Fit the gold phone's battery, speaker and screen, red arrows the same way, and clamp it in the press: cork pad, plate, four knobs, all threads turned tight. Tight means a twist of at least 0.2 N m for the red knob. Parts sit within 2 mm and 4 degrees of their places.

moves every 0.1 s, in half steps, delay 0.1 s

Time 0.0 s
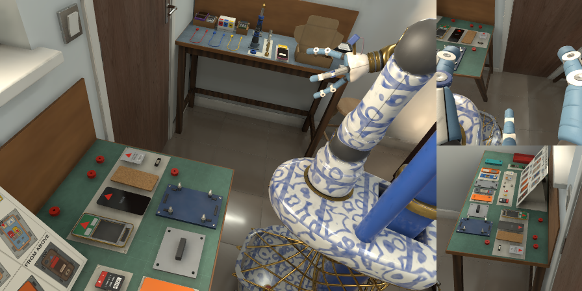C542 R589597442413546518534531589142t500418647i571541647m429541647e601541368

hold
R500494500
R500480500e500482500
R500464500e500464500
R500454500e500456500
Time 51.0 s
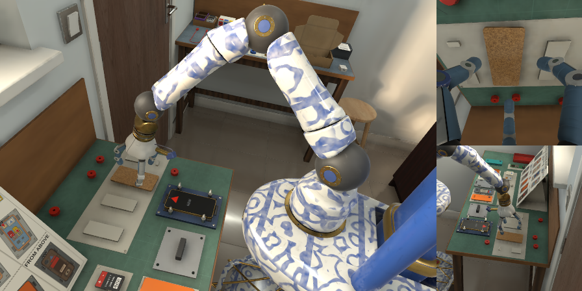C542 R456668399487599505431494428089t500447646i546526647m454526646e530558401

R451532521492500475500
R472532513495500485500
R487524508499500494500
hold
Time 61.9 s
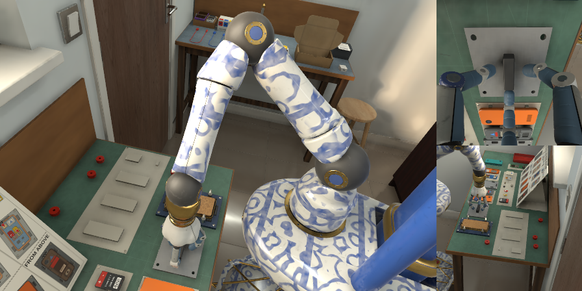C542 R499679339501600501576500435045t500469647i527515647m474515646e523553383

hold
hold
Rt500503500i498499500m502499500
Rt500505500i496497500m504498500
Rt500505500i496497500
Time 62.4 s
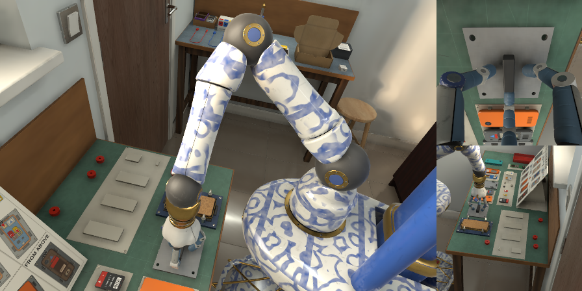C542 R499679339501600501576500435041t500472647i525515647m475514646e523553383

Rt500505500i496497500m504498500
Rt500505500i495498500m499500500
Rt500505500i495498500m499500500
Rt500505500i495498500
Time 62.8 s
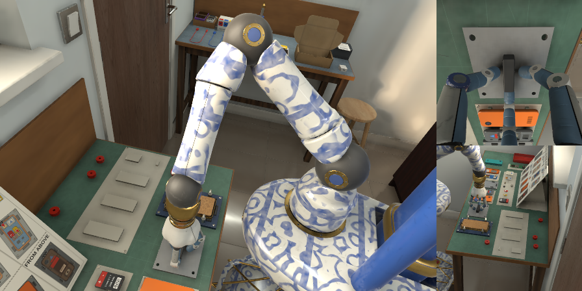C542 R499679339501600501576500435033t500477647i521512647m476514647e523553383

Rt500505500i495497500
Rt500505500i496497500
Rt500505500i495497500
Rt500501500i495497500
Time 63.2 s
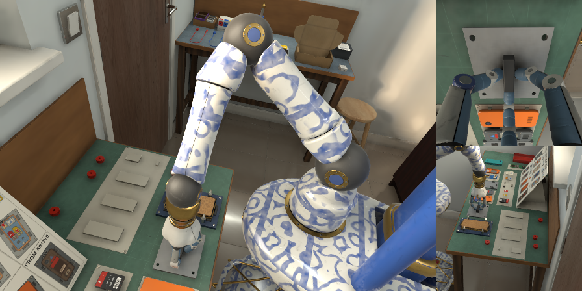C542 R499679339501600501576500435026t500483647i515509647m476514647e523553383

Rt500502500i499499500m501500500
Rt500507496i492495495m509495497
Rt500513494i487492492m515492494
Rt500511495i488492493m513493495
R500494500t500512494i487491492m513492494
R500488500
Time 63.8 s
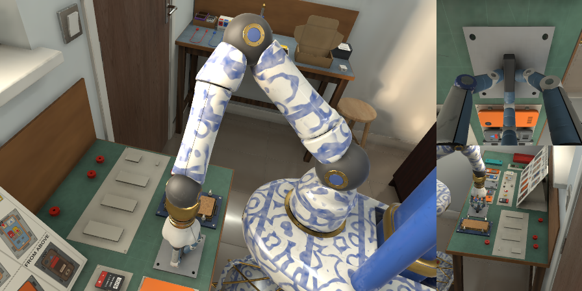C542 R499679339501600501576500435021t500485646i513508646m479513646e523553383

R500482500t500512494i487490491
R502478500i486489491
R502482500t500512494i486488491
Rt500514493i485487489m511494495
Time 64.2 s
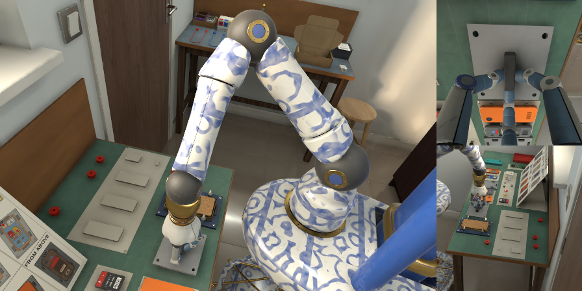C542 R499676339501600501576500435018t500485646i512509646m481511645e525551383

Rt500516492i483485488m513493494
Ri483485487
R500496500i483484487
R500490502500502500500
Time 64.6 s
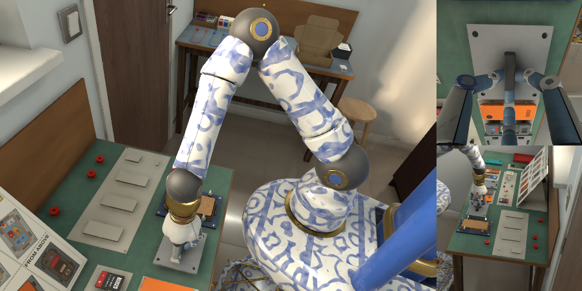C542 R499675339501600501576500435018t500485646i512508646m482511645e525551383

R501480504500504502500
R502468512499514504500
R502460524497526507500e545466513
R502458544496548511500i483483487e563454511
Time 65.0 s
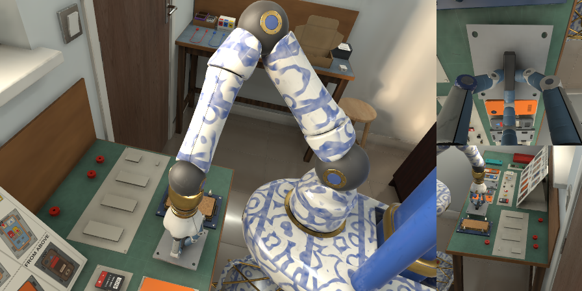C542 R499670341498600501571502429018t500485646i512508646m482511645e529547384

R503462562494568515500
R505468576493584515500
R504476584492594510500
R503486587494596499500t501516491i484482486
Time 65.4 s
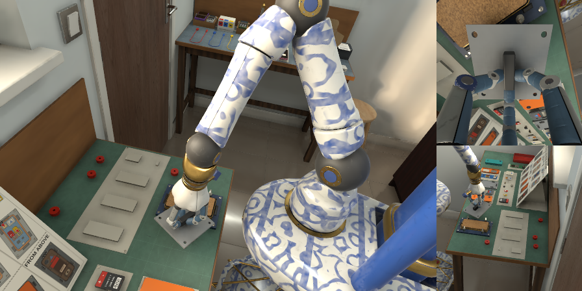C542 R500662357487599500514502401018t500485646i513508646m482510644e547534383

R500496585494594487500
R500506583496590476500t501516491m510493495
R501514575497580468500
R501522551497558472500e471540544
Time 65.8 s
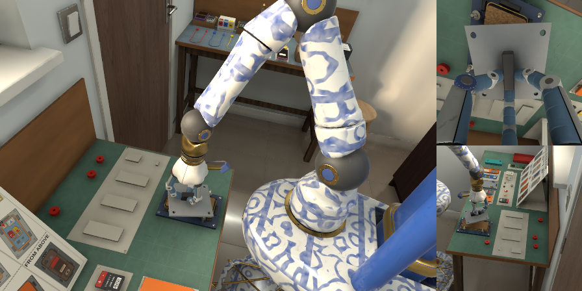C542 R500663373500600501455501411018t500484646i513507646m483510644e549535387

R499524529499534482500
R500516512501514492500t501517492m509494496
hold
R500498500
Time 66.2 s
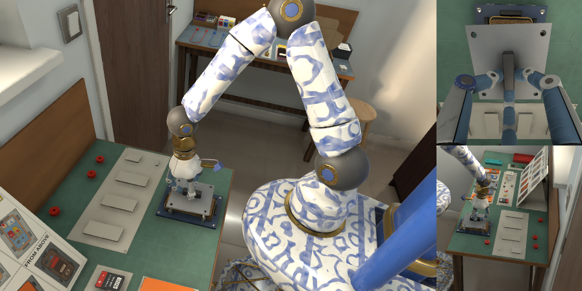C542 R501667379511599499436506423018t500484646i513507646m482510644e544542394

Rt501517491m508494496
R500498500500500500500
R500502498504506497500
R499506496507510495500
R497506496t501517491i483482486m507495497
